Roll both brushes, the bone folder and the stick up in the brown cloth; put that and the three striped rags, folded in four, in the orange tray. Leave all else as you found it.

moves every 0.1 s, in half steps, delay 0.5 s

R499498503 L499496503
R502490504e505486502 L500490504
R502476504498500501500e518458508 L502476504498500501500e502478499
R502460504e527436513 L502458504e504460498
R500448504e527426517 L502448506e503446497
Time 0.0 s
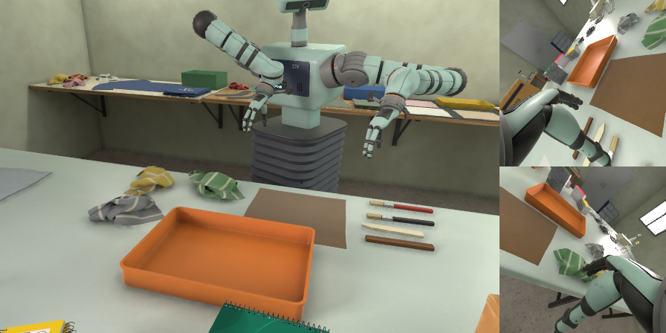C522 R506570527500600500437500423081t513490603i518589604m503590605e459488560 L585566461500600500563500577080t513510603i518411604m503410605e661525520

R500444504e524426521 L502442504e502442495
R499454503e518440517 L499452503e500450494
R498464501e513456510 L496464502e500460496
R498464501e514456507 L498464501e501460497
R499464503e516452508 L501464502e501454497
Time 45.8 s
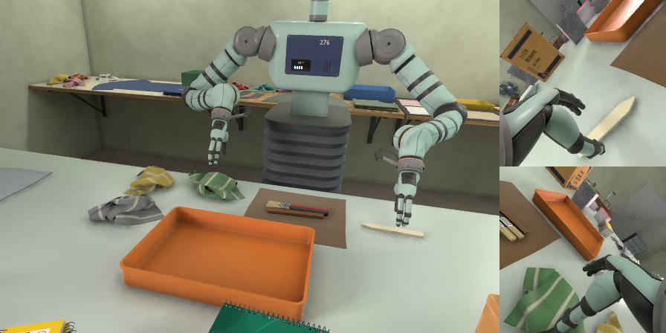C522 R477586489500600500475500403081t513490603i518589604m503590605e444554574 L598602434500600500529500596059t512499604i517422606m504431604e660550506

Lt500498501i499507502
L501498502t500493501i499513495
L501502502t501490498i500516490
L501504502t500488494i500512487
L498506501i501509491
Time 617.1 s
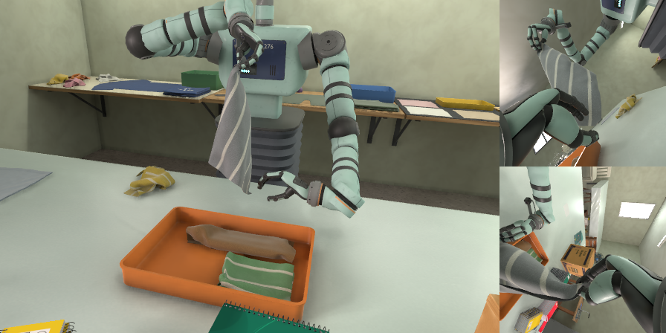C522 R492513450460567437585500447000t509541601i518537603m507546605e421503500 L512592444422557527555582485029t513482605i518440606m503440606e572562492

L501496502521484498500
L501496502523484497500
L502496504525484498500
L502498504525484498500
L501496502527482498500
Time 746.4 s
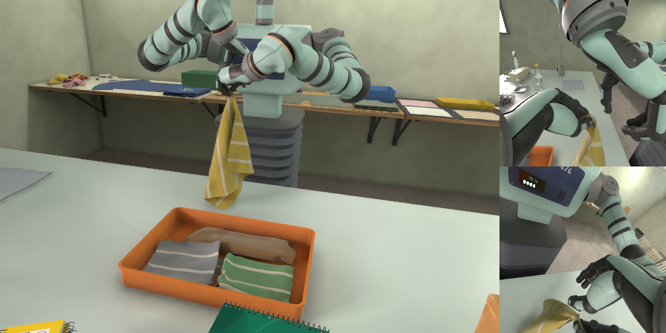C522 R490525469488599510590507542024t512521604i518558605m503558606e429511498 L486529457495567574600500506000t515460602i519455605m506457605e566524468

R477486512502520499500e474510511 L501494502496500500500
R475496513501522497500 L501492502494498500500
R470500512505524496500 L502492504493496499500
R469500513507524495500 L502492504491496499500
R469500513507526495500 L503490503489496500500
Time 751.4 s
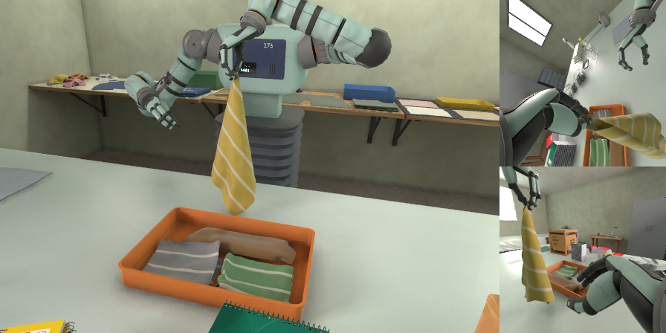C522 R445557479573565481493479402029t512519604i518561605m503561606e407566575 L489519457509598485586500551000t516459602i519454605m506458603e574501465

hold
hold
hold
hold
hold
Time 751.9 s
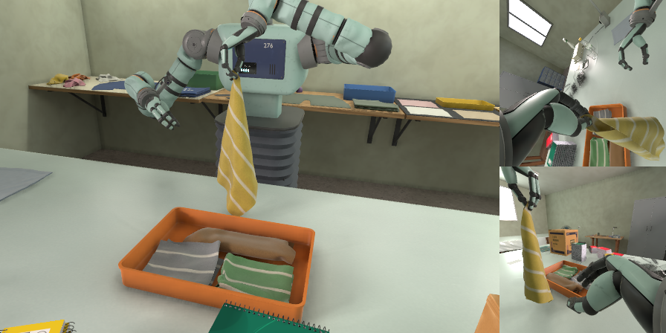C522 R445557479573565481493479402029t512519604i518561605m503561606e407566575 L489519457509598485586500551000t516459602i519454605m506458603e574501465

hold
hold
hold
hold
hold
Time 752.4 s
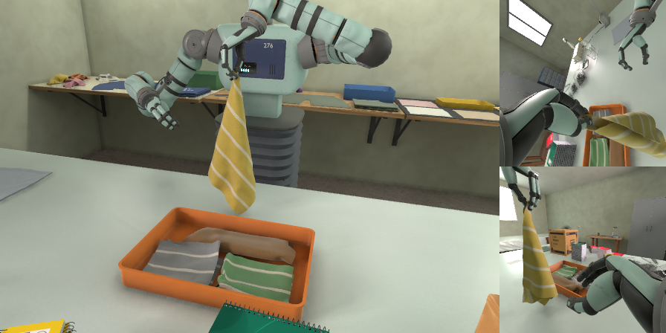C522 R445557479573565481493479402029t512519604i518561605m503561606e407566575 L489519457509598485586500551000t516459602i519454605m506458603e574501465

hold
hold
hold
hold
hold
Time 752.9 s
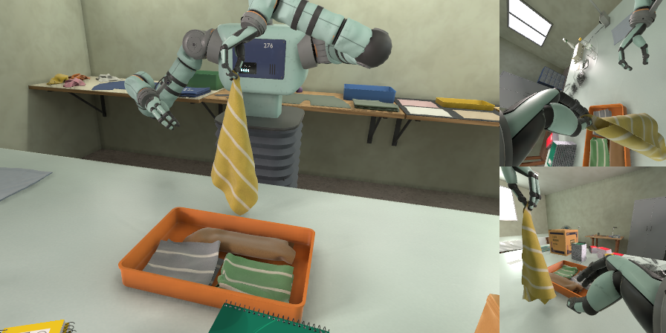C522 R445557479573565481493479402029t512519604i518561605m503561606e407566575 L489519457509598485586500551000t516459602i519454605m506458603e574501465

hold
hold
hold
hold
hold
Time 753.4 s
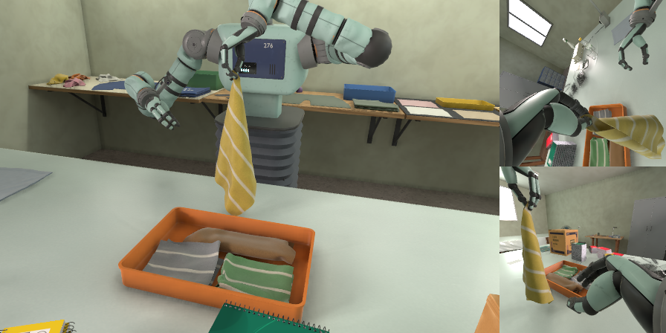C522 R445557479573565481493479402029t512519604i518561605m503561606e407566575 L489519457509598485586500551000t516459602i519454605m506458603e574501465

hold
hold
hold
hold
hold
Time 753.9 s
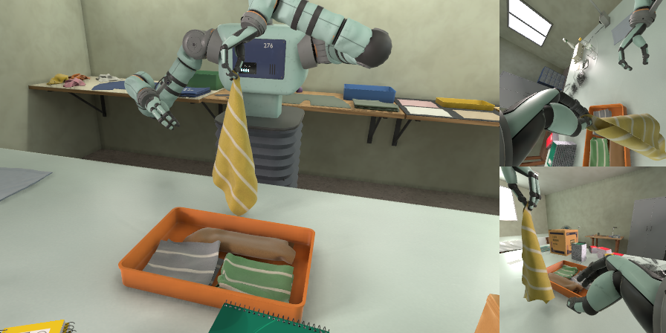C522 R445557479573565481493479402029t512519604i518561605m503561606e407566575 L489519457509598485586500551000t516459602i519454605m506458603e574501465

hold
hold
hold
hold
hold
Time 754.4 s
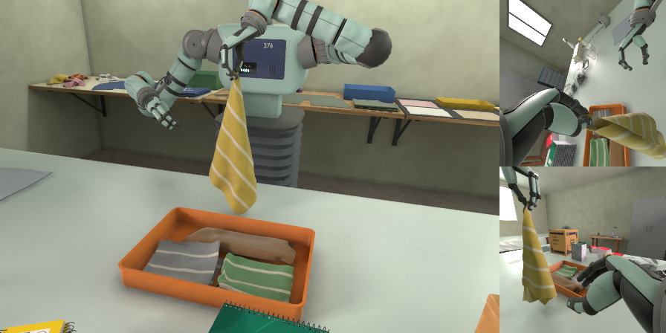C522 R445557479573565481493479402029t512519604i518561605m503561606e407566575 L489519457509598485586500551000t516459602i519454605m506458603e574501465

hold
hold
hold
hold
hold
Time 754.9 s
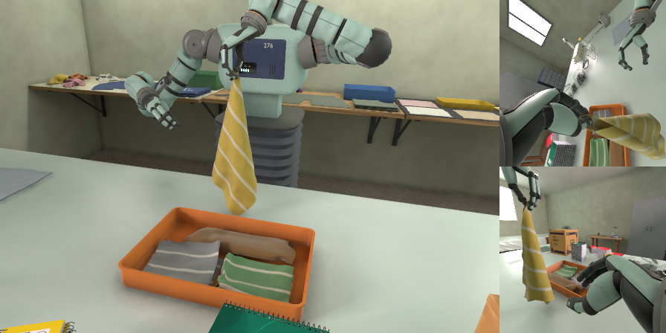C522 R445557479573565481493479402029t512519604i518561605m503561606e407566575 L489519457509598485586500551000t516459602i519454605m506458603e574501465

hold
hold
hold
hold
hold
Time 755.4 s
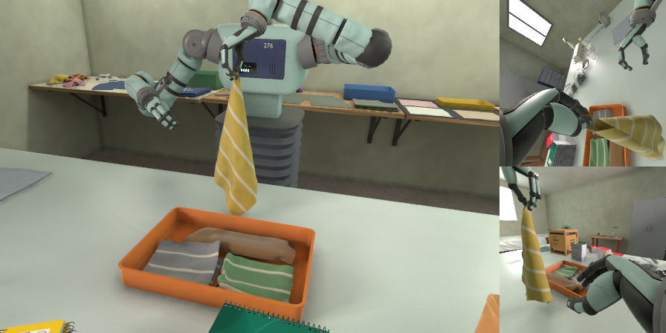C522 R445557479573565481493479402029t512519604i518561605m503561606e407566575 L489519457509598485586500551000t516459602i519454605m506458603e574501465

hold
hold
hold
hold
hold
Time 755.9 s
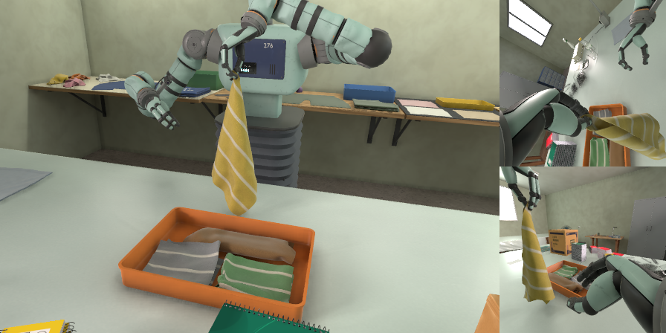C522 R445557479573565481493479402029t512519604i518561605m503561606e407566575 L489519457509598485586500551000t516459602i519454605m506458603e574501465

hold
hold
hold
hold
hold
hold
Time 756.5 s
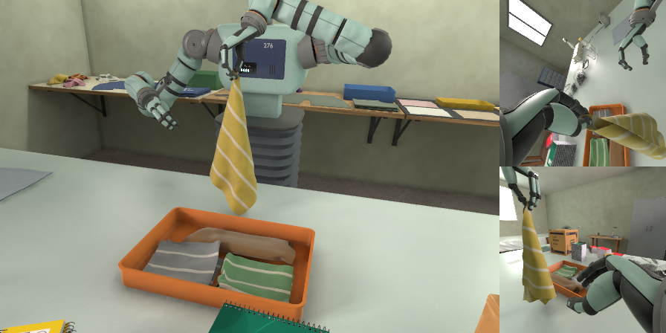C522 R445557479573565481493479402029t512519604i518561605m503561606e407566575 L489519457509598485586500551000t516459602i519454605m506458603e574501465

hold
hold
hold
hold
hold
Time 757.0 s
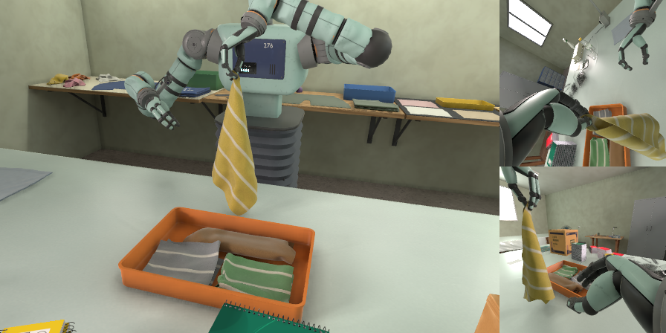C522 R445557479573565481493479402029t512519604i518561605m503561606e407566575 L489519457509598485586500551000t516459602i519454605m506458603e574501465

hold
hold
hold
hold
hold
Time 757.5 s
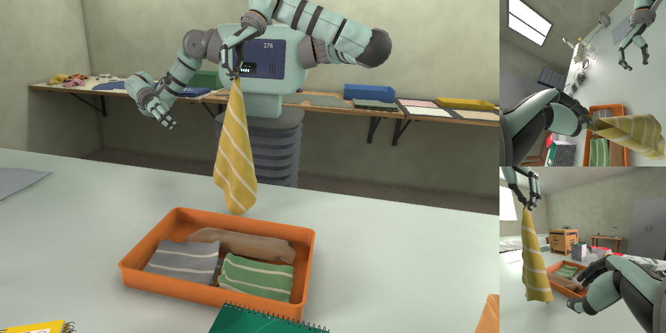C522 R445557479573565481493479402029t512519604i518561605m503561606e407566575 L489519457509598485586500551000t516459602i519454605m506458603e574501465

hold
hold
hold
hold
hold
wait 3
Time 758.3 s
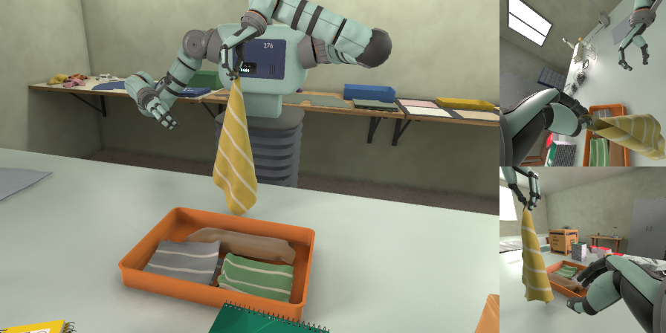C522 R445557479573565481493479402029t512519604i518561605m503561606e407566575 L489519457509598485586500551000t516459602i519454605m506458603e574501465

hold
hold
hold
L504496498500496500500
R503498503 L507496495500492500500
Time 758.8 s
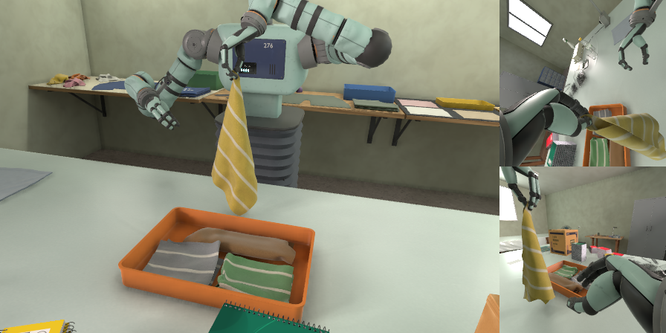C522 R445557479573565481493479402029t512519604i518561605m503561606e407566575 L489519457509598485586500551000t516459602i519454605m506458603e574501465

R502498504500502500500 L510496494500488500500
R501498502499504498500 L512496493500486500500
R501500502 L511496491498484501500
R502500504499504498500 L513496488498482501500
R500500504501504497500 L513496488500482500500
R500500504501504497500 L513496488500480500500
R502500504498504496500 L513496488501478502500
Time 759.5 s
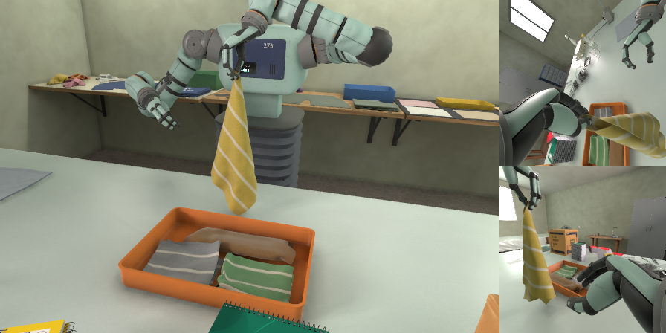C522 R445557479573565480492479402029t512519604i518561605m503561606e407566576 L490519456510598486583500556000t516459602i519454605m506458603e575500465

R502502504498506496500 L513496488500478500500
R500502504501506497500 L511494489500478500500
R500502504500506496500 L509496490500478500500
R499502503500506496500 L507496491498478501500e491492499
R500502504500506496500 L505498491498478501500
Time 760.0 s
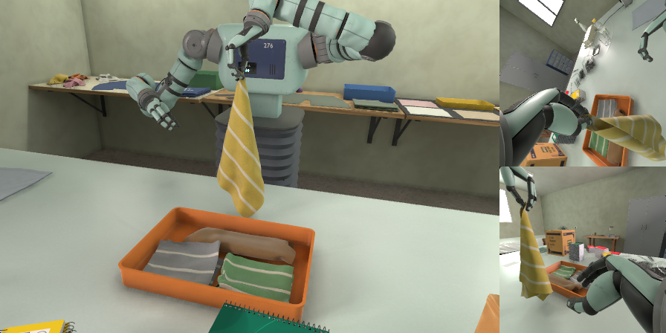C522 R445558479574563478488480403029t512519604i518561605m503561606e408567577 L493519452512598487573500569000t516459602i519454605m506458603e576496465

R500502504500506496500 L502496495499480498500
R500502504501506497500 L502496495499480498500
R500502504501506497500 L500498496497478499500
R499502503500506496500e518510506 L501500497497478499500
R497504503500506496500 L501502497500476500500
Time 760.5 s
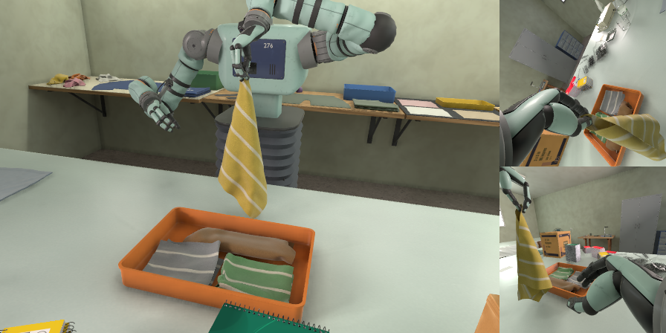C522 R444559479575560473482480404029t512519604i518561605m503561606e411569580 L495519449514599490556500583000t516459602i519454605m506458603e575492465

R498506505500506496500 L498504496500476500500i497524487
R498506505500508494500 L498504496499476498500
R498506505501508493500 L501504497499478498500
R498508505502508495500 L502506499499480498500
R498508505500508496500 L502506499497482499500
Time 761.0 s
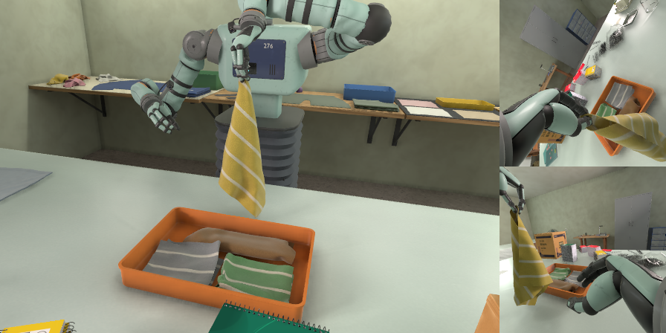C522 R444560480576558469475482405029t512519604i518561605m503561606e415571582 L496519447517598492538501592000t516459602i519454605m506459603e571487466

R498508505500510494500 L500506500499488498500
R498510505501510493500 L498510501499492498500
R498512505501510493500 L492514506499494498500
R496516506501510493500 L482516509501496497500
R497518508501512491500 L471518514501498497500
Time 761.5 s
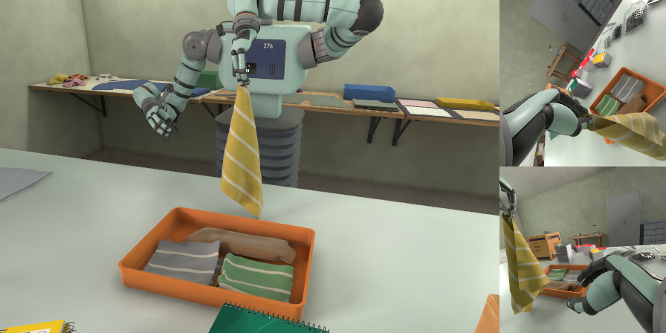C522 R443563481577554464468484407029t512519604i518561605m503561606e419573586 L495521446519598497517500599000t516459602i519453605m506459603e566482467

R497520508501512491500 L464522517499498498500e457516500
R497522508501512491500 L460524519497498499500
R497522508501512491500e535508512 L460524519499498498500
R496520506501510493500e532510509 L462522518
R497518503501510493500e526506506 L465520514499500498500
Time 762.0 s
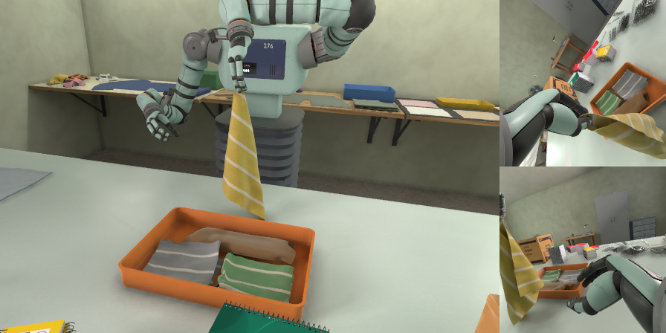C522 R441567482576549458458488410029t512519604i518561605m503561606e425575590 L493525446522598498509500600000t516459602i519453606m506459603e561481467

R498516505499510492500e525504509 L465520514
R498518505499510492500e525502509 L464520517
R498518505499510492500e519500509 L465520519499500498500
R498518505499510492500e512498513 L465520519
R498518505499510492500e507498512 L465520519
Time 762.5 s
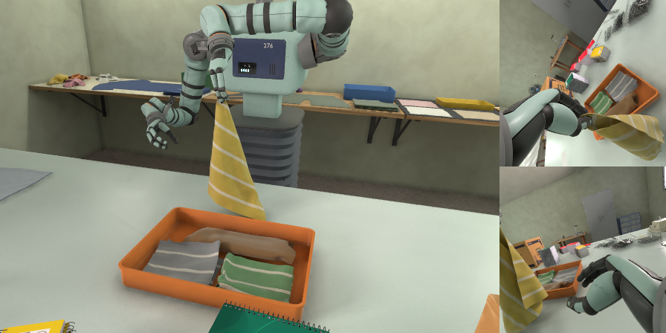C522 R440573483575543450448492415029t512519604i518561605m503561606e435576594 L482533451524597499507500600000t516459602i519453606m506459603e548484468

R499516503500510494500e505498511 L467518516499500498500
R499514503500508494500e499498509 L471516514
R499512503498506494500e497496508 L475512513m498507496
R501508502498506496500e494496507 L482508509
R502504504e492496506 L490506508
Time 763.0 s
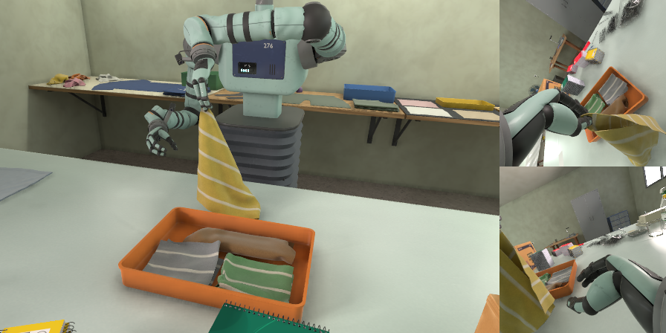C522 R438579484573536442439496421029t512519604i518561605m503561606e440577597 L471539455526596498507500600000t516459602i519453606m506459603e536488471

R502502504e494498502 L496502506
Re497500499 Lt502473482m500506496
R503496501499500498500
hold
Lm498506496
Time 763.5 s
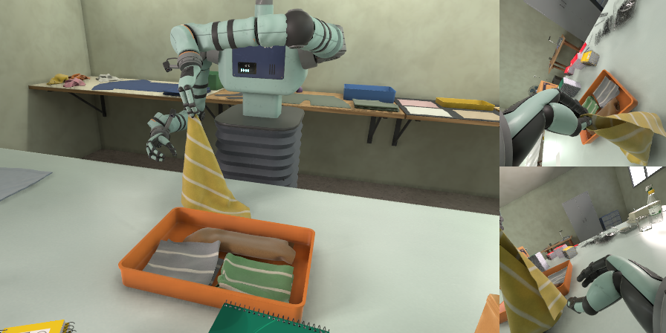C522 R438583484571531436433499425029t512519604i518561605m503561606e440576600 L463544458528596498507500600000t516459602i518453606m504460603e527491475

hold
hold
hold
hold
hold
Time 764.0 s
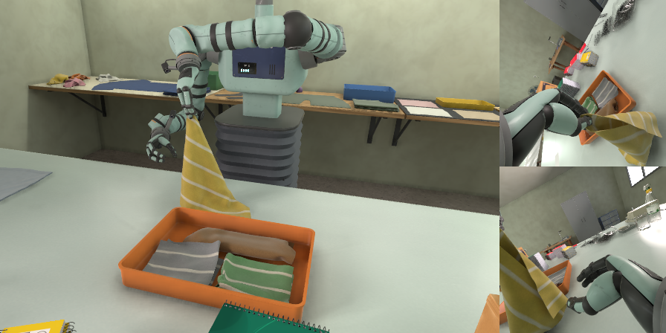C522 R437583484571531436433500426029t512519604i518561605m503561606e439575601 L462544458527596498507500600000t516459602i519453606m506461603e526492475

hold
hold
hold
hold
hold
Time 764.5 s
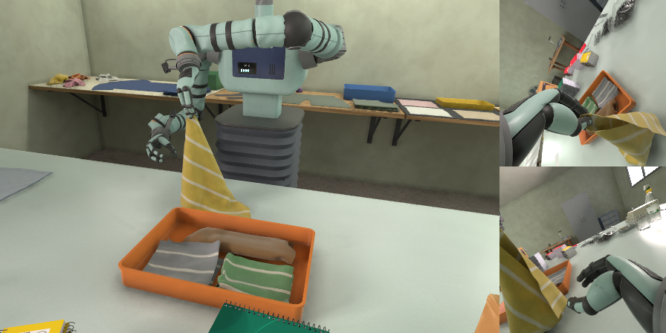C522 R437583484571531436433500426029t512519604i518561605m503561606e439575601 L462544458527596498507500600000t516459602i519453606m506461603e526492475

hold
hold
hold
hold
hold
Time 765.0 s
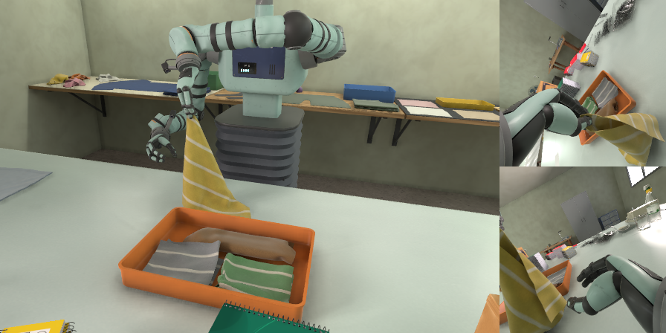C522 R437583484571531436433500426029t512519604i518561605m503561606e439575601 L462544458527596498507500600000t516459602i519453606m506461603e526492475

hold
hold
hold
hold
hold
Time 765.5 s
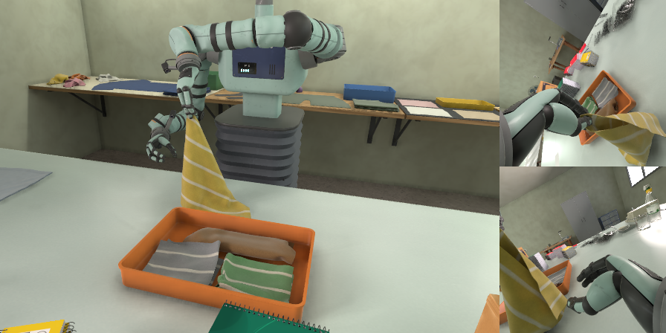C522 R437583484571531436433500426029t512519604i518561605m503561606e439575601 L462544458527596498507500600000t516459602i519453606m506461603e526492475

hold
hold
hold
hold
hold
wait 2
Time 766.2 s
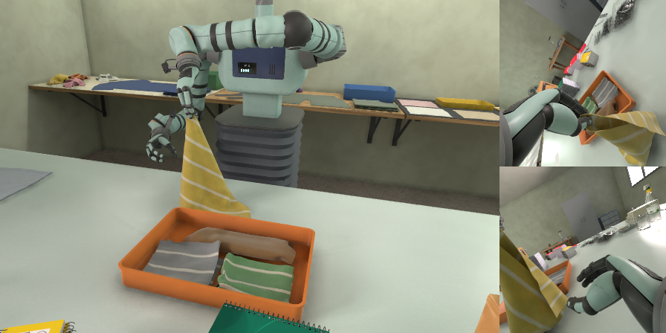C522 R437583484571531436433500426029t512519604i518561605m503561606e439575601 L462544458527596498507500600000t516459602i519453606m506461603e526492475

hold
hold
hold
hold
hold
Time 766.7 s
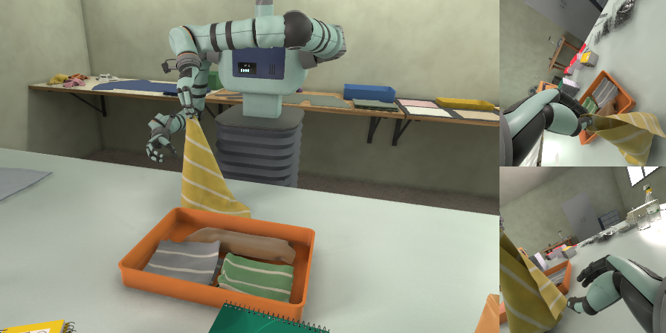C522 R437583484571531436433500426029t512519604i518561605m503561606e439575601 L462544458527596498507500600000t516459602i519453606m506461603e526492475

Re491498499
Re451486507
Re416474511
R501498502e410468507
R501498502501502502500e422468500
Re436470496
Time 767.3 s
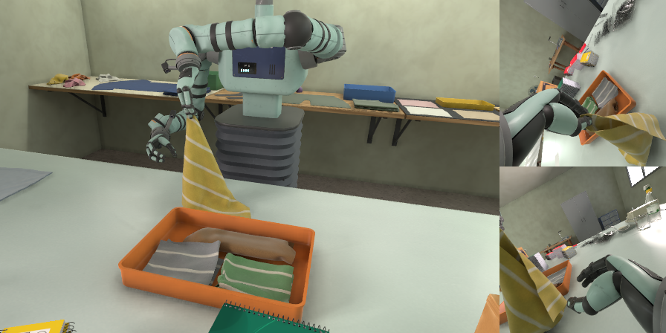C522 R437583484571531436433500426029t512519604i518561605m503561606e439575601 L462544458527596498507500600000t516459602i519453606m506461603e526492475

R503496501500500500500e448474493
Re456478492
Re462480492
Re466480490
Re468480490
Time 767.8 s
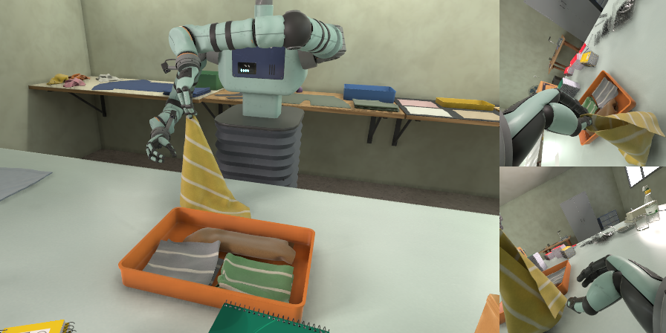C522 R437584484570531436432499426030t512519604i518561605m503561606e421569603 L462544458527596498507500600000t516459602i519453606m506461603e526492475

Re470482491
R501498502e472482490
Re471480488
R504498498500502500500t500495500i500504500m500504500e482488488
R510502498500508500500t500494500i500505500m500505500e507510495
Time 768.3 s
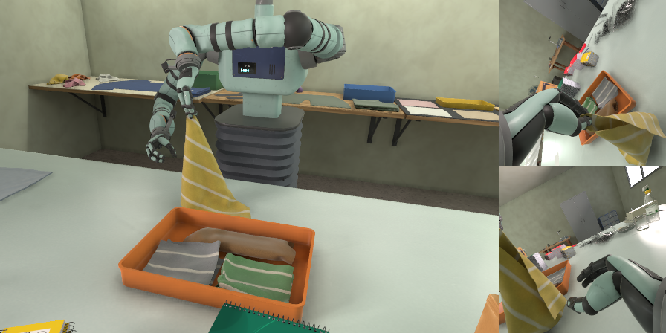C522 R438583484570531436433500426029t512519604i518561605m503561606e410563601 L462544458527596498507500600000t516459602i519453606m506461603e526492475

R519508494500512500500e532530500
R527514491500516500500e555542501
R530518490498520501500e574548502
R532522489497524499500
R533522486499526498500
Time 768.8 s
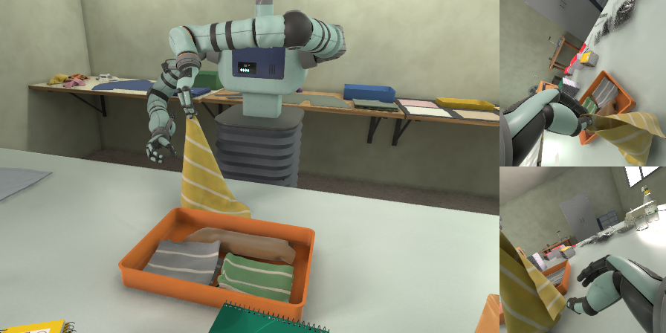C522 R438584484569531435432500427034t512517605i518563605m503563606e403558598 L462544458527596498507500600000t516459602i519453606m506461603e526492475

R535522486500524500500
R533520486500524500500
R530518488500522500500e597522488
R527516491500518500500e573512489
R521510493500514500500
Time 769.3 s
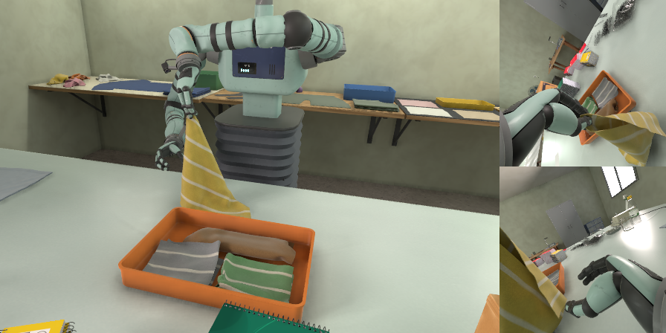C522 R444589480556530423419500441040t512513604i518566605m503566606e420570599 L462544458527596498507500600000t516459602i519453606m506461603e526492475

R514506497500508500500
hold
hold
hold
hold
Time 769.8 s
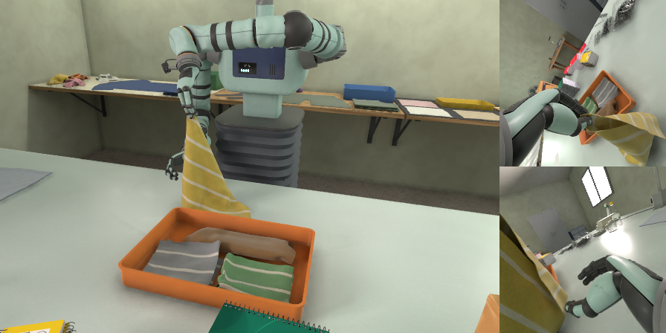C522 R452595477540530413409500458040t512513604i518566605m503566606e447577597 L462544458527596498507500600000t516459602i519453606m506461603e526492475

R504498494
R506500489
R508504484
R512506478
R512506476498502501500
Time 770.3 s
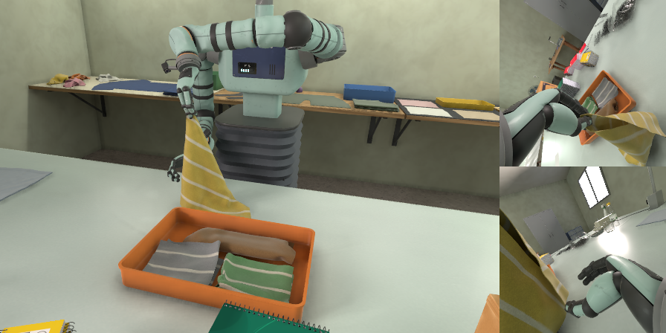C522 R452596476538530413408500460040t512513604i518566605m503566606e452578596 L462544458527596498507500600000t516459602i519453606m506461603e526492475

R512506476
R514506477500500500500
R512504478
R508502484
R506502489
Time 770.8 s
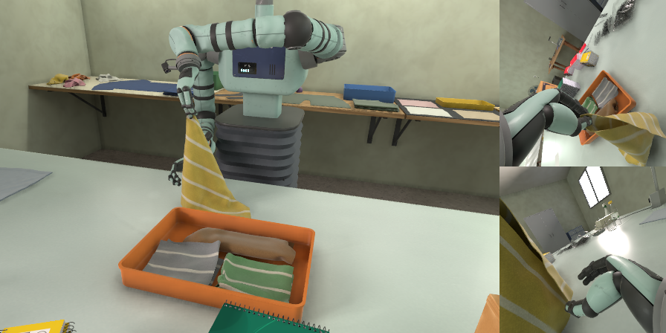C522 R454598471538530412408500460040t512513604i518566605m503566606e454579592 L462544458527596498507500600000t516459602i519453606m506461603e526492475

hold
hold
hold
hold
Rt501502500i500499500m500499500
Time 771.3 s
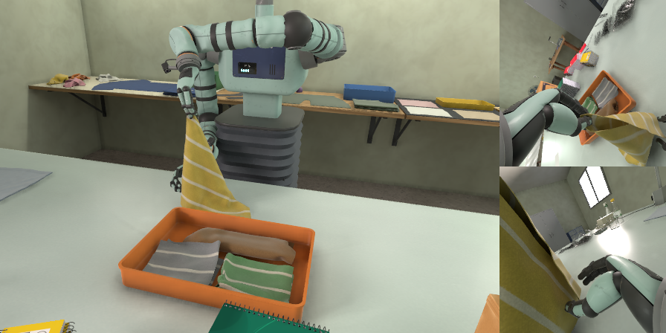C522 R457600466538529412408500460040t512513604i518566605m503566606e458580586 L462544458527596498507500600000t516459602i519453606m506461603e526492475

Rt501511498i500493499m500496499
Rt500503500i500498500m500497500
Rt501509499i500495499m500496499
Rt501516496i499490498m500493498
Rt500500501i500499500m500499500
Rt501510498i500493499m500495499
Rt499491502i500504501m500501501
Rt499496501i500503501m500501501
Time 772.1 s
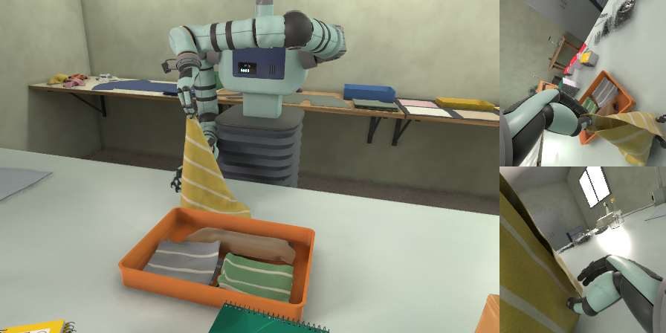C522 R457600465538529412408500460031t513519604i518561605m503563605e458580585 L462544458527596498507500600000t516459602i519453606m506461603e526492475

Rt500503499i500499500m500499500
Rt500500501i500500501m500499501
Rt500501500i500497500m500495500
Rt500499501i500497500
Rt501511497i500492498m500496499
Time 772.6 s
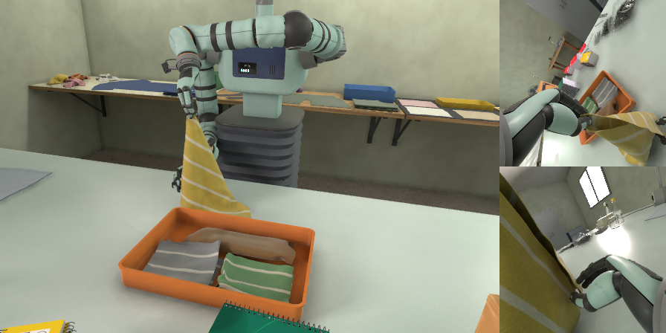C522 R457600465538529412408500460016t514528603i518555604m503558604e458580585 L462544458527596498507500600000t516459602i519453606m506461603e526492475

Rt500500501i500499500m500499500
Rt500506498i500497499m500497499
Rt501513495i500492497m500494498
Rt500499501i500498501m500497501
Rt500505499i500498500m500499500
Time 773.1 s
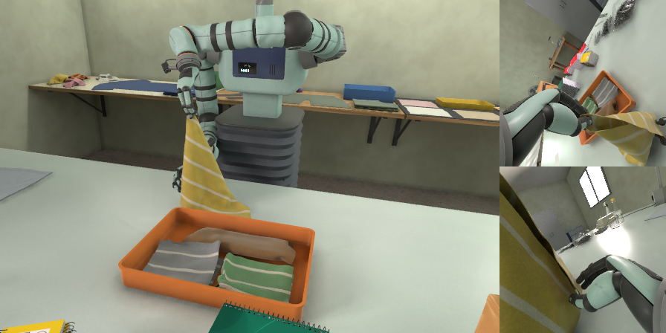C522 R457600465538529412408500460018t513525604i517555605m503555605e458580585 L462544458527596498507500600000t516459602i519453606m506461603e526492475

Rt502516493i499490496m501495498
Rt504530482i499481490m501489494
Rt504526484
Rt504524485m500493497
Rt503522487
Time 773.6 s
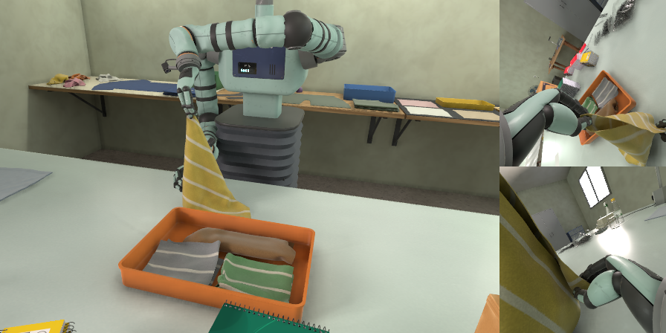C522 R457600465538529412408500460001t513535602i518548603m503550604e458580585 L462544458527596498507500600000t516459602i519453606m506461603e526492475

Rt503517490i498481491m500493497
Ri498479490 L502498499
Rm501493497
Rt504517490i498479490m501493497
hold
